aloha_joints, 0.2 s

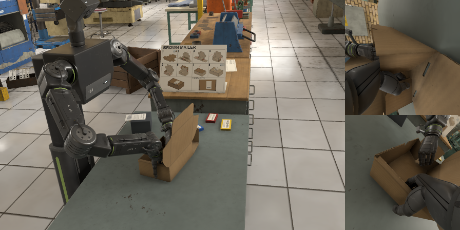R joints 52 35 -87 91 75 -51 -40, 425 -78 30, 1 -19 -98, -3 98 -19, 37, tips 13 15 104, 18 65 105, 4 64 105, -11 66 102, -24 64 92. L joints 17 47 -60 104 30 -23 -52, 444 125 23, 69 4 -72, 5 99 10, 0, tips 15 -32 104, 17 -42 105, 4 -38 103, -9 -34 100, -23 -40 92. Torso joints 829. Base. Camera 1020 -1177 900, -38 82 -43, 92 39 -6
[0.302, 0.814, -1.053, 1.811, 0.525, -0.403, -0.903, 0.00, 0.015, -0.032, 0.104, 0.017, -0.042, 0.105, 0.004, -0.038, 0.103, -0.009, -0.034, 0.100, -0.023, -0.040, 0.092, 0.912, 0.617, -1.527, 1.591, 1.305, -0.884, -0.692, 0.46, 0.013, 0.015, 0.104, 0.018, 0.065, 0.105, 0.004, 0.064, 0.105, -0.011, 0.066, 0.102, -0.024, 0.064, 0.092, 0.829, 0.000, 0.000, 0.000]

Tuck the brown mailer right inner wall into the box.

[0.303, 0.813, -1.055, 1.809, 0.526, -0.403, -0.903, 0.00, 0.017, -0.063, 0.087, 0.015, -0.019, 0.093, 0.005, -0.029, 0.097, -0.009, -0.032, 0.099, -0.023, -0.040, 0.092, 0.912, 0.617, -1.526, 1.590, 1.306, -0.884, -0.694, 0.49, 0.012, 0.013, 0.104, 0.017, 0.065, 0.105, 0.004, 0.065, 0.106, -0.011, 0.066, 0.102, -0.024, 0.067, 0.092, 0.829, 0.000, 0.000, 0.000]
